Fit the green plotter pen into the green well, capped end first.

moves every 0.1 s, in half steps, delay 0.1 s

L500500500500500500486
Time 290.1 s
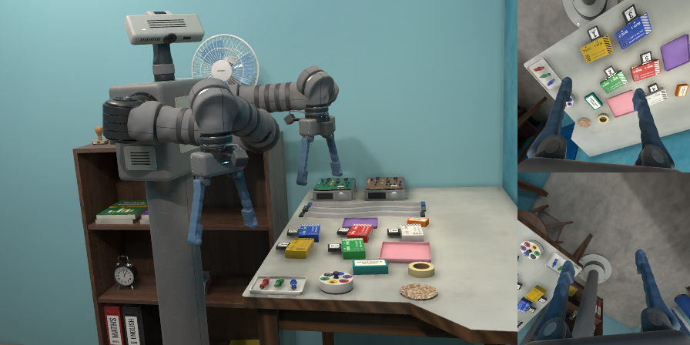C511 R476585518500600500424500435124e497545595 L536584628500600500576500565124e546532710

R495500488 L494502490497504500500
R487500472 L484508474496512498472
R477500451 L469516450492524499500
R469500432 L455522428490534498465
R464500420 L444528411486540499500e476556431
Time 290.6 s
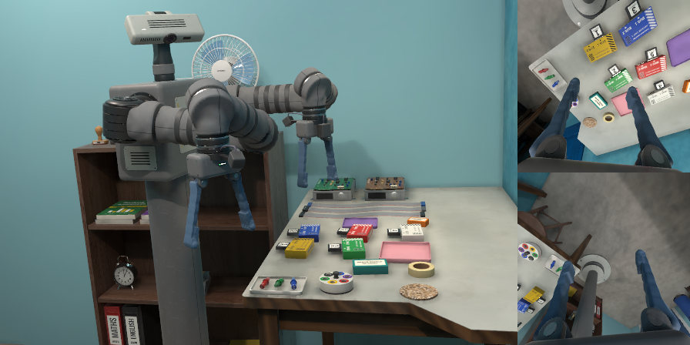C511 R474585514500600500424500435124e496545592 L533586623500600497581501559090e546533708

R461500413 L436532402485544497487e468566425
R458500410 L434538399483546499500
R460500411 L434540396483546499486
R462500417 L435546398483546499500
R467500426 L437548399482546497486
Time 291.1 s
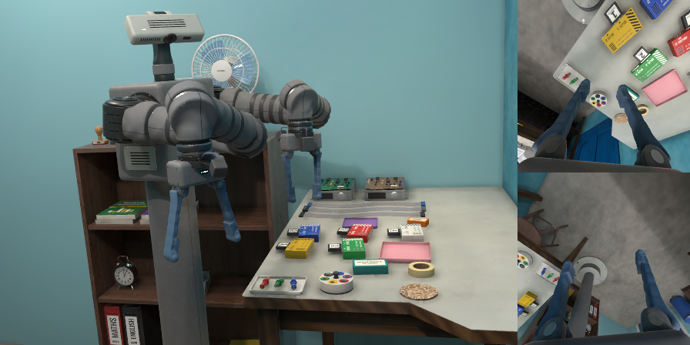C511 R467585497500600501424500435124e489544576 L522592605499599488594505533055e540545694

R475500445 L439554405482546497500e446580438
R485500466 L441558411482546497485e443580444
L445564418482546497500e442582452
L450568425482546497490
L456574432482546497500
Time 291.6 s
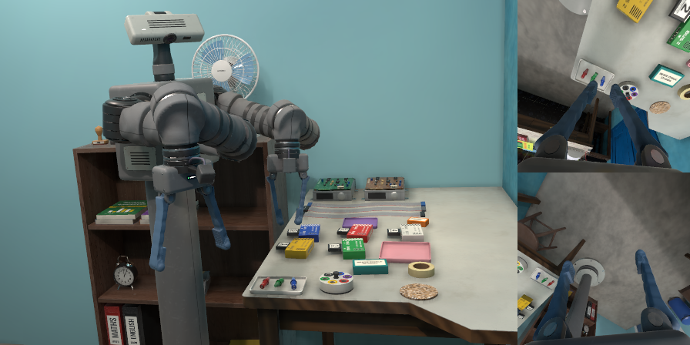C511 R464585488500600500424500435124e483544566 L510603587495598479600505502022e530559681

L462582443482546497500
L471584456483544496500
L479580468485540497500
L489568481487532497500
L494556490490524498500
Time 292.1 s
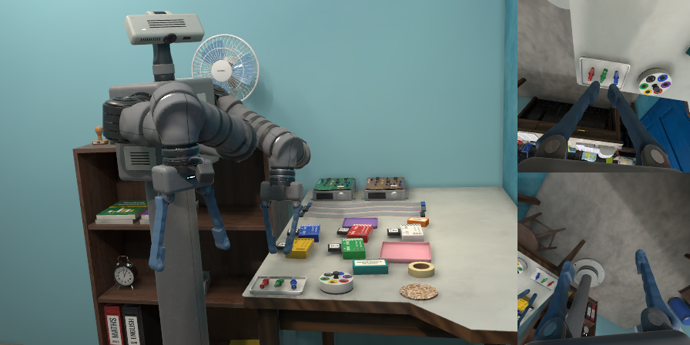C511 R464585488500600500424500435124e483544566 L504618577489595471596502472017e521572677

L496538495493516498500
L499522498494510500500
hold
L500504500
hold
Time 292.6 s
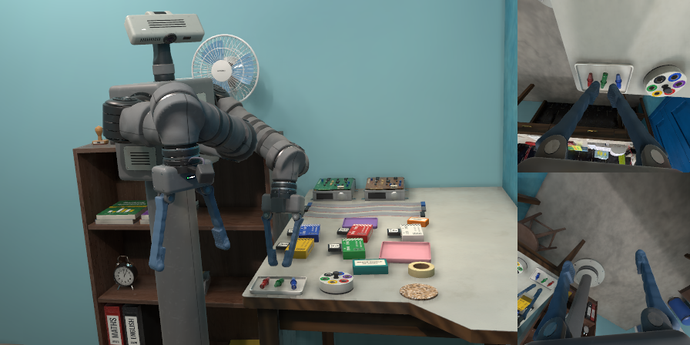C511 R464585488500600500424500435124e483544566 L504624576487594468593500463017e518577679

hold
hold
L500512500502502499500
L500524500
L500534500500504500500
L500538500500504500500
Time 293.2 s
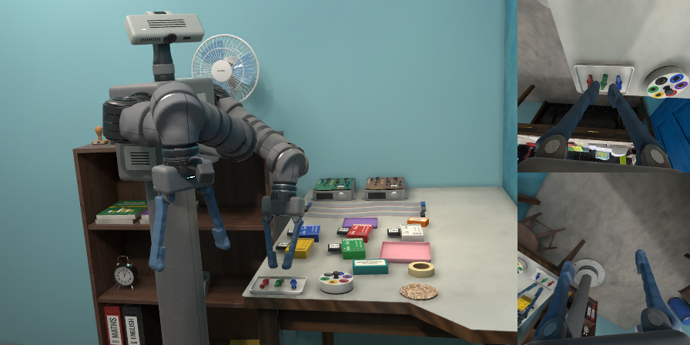C511 R464585488500600500424500435124e483544566 L503627576487594469593500462017e518578679

L500536500
L499532498
L497528500
L500526500
hold
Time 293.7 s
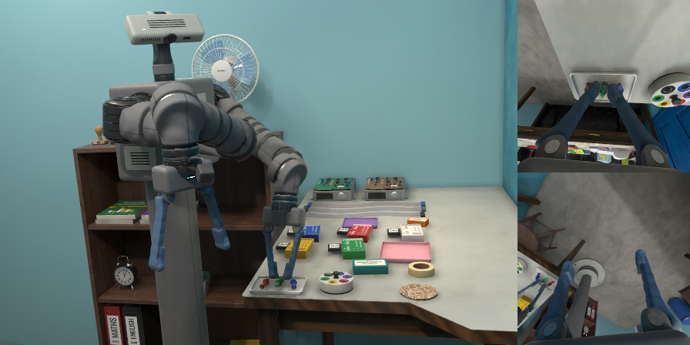C511 R464585488500600500424500435124e483544566 L503633576487594469592500461017e516581679

L500510500
hold
L500502500500500500483
hold
hold
hold
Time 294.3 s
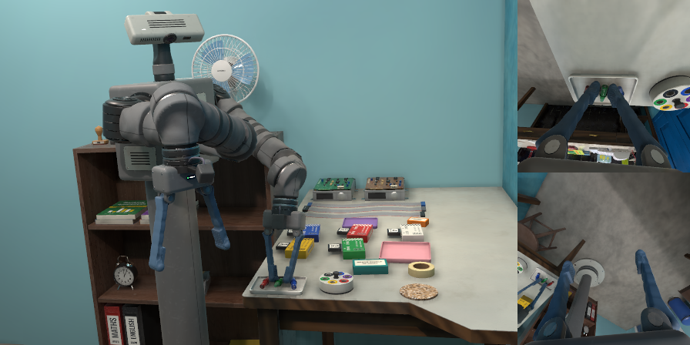C511 R464585488500600500424500435124e483544566 L503635576487594469592500461017e516582679

hold
hold
L500498500
L500484500
L500468500
L500452500
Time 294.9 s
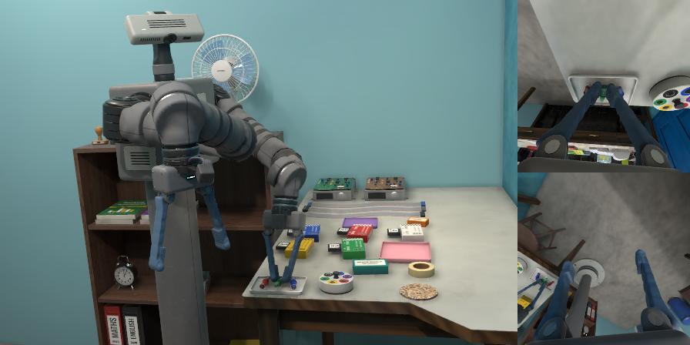C511 R464585488500600500424500435124e483544566 L503634576487594469592500461010e516582679

L500448500
L500460500
hold
hold
hold
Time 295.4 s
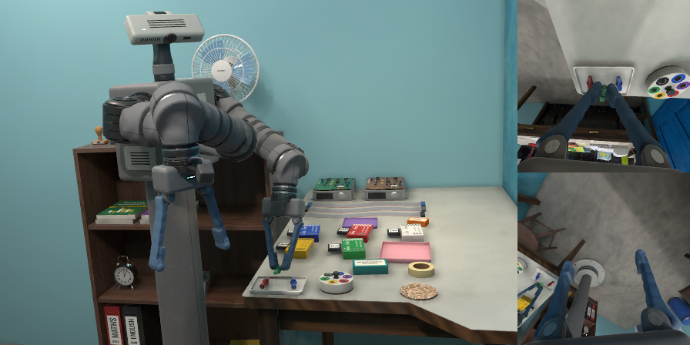C511 R464585488500600500424500435124e483544566 L503626576487594469592500461010e518578679

hold
hold
L500500500495526491500
L500500500492554481500
L500500500487590469500
L500500500484614462500
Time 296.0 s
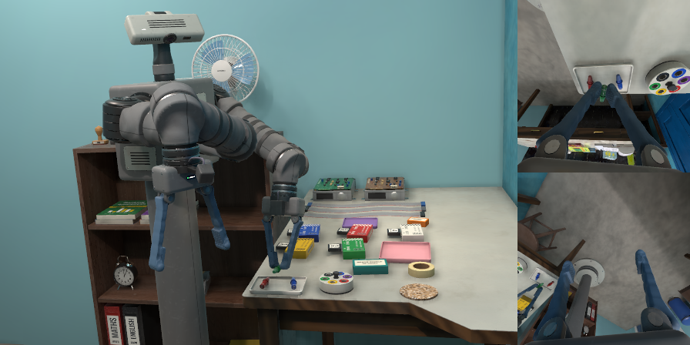C511 R464585488500600500424500435124e483544566 L503626576487594469588496452010e518578679

L500500500481630459500e499502498
L500500500481636456500
L500500500480640454500
L502498499480634454500
L510488494483602454500
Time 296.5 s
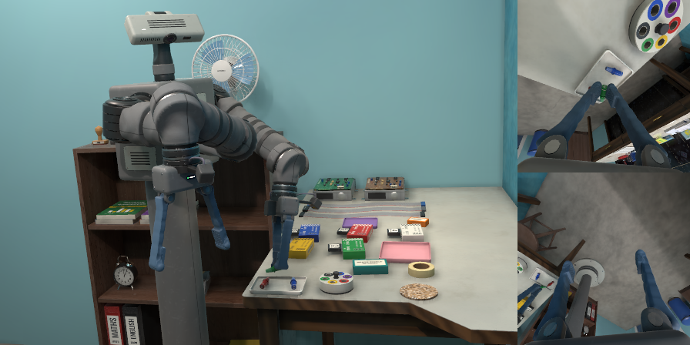C511 R464585488500600500424500435124e483544566 L503626576487594469521472406010e518578678

L522478489486564455500
L533468483486532455500
L539462481486516452500
L545462478486510452500
L547462479485508450500
